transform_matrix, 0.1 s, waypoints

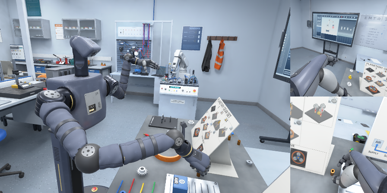R 701 -36 56, -1 42 -91, 100 3 0, 18, tips 15 24 125, 15 70 126, 6 43 74, -10 41 66, -22 39 60. L 260 541 396, 73 -33 -60, -58 -75 -30, 96, tips 15 12 123, 21 -106 124, 4 -106 125, -13 -107 122, -28 -104 102. Base. Camera 707 -722 562, -35 89 -28, 93 38 3
right matrix: -0.031 0.999 -0.011 0.701 0.908 0.032 0.417 -0.036 0.417 0.003 -0.909 0.056; gripper: 0.018; thumb: 0.015 0.024 0.125; index: 0.015 0.070 0.126; middle: 0.006 0.043 0.074; ring: -0.010 0.041 0.066; little: -0.022 0.039 0.060
left matrix: 0.351 -0.585 0.731 0.260 -0.570 -0.753 -0.329 0.541 0.743 -0.301 -0.597 0.396; gripper: 0.096; thumb: 0.015 0.012 0.123; index: 0.021 -0.106 0.124; middle: 0.004 -0.106 0.125; ring: -0.013 -0.107 0.122; little: -0.028 -0.104 0.102
base: 0.000 0.000 0.000

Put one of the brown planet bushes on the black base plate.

right matrix: -0.028 1.000 -0.004 0.704 0.907 0.028 0.419 -0.029 0.419 0.008 -0.908 0.041; thumb: 0.015 0.023 0.125; ring: -0.010 0.040 0.065; little: -0.022 0.039 0.059
left matrix: 0.351 -0.585 0.731 0.261 -0.570 -0.753 -0.329 0.542 0.743 -0.301 -0.597 0.396
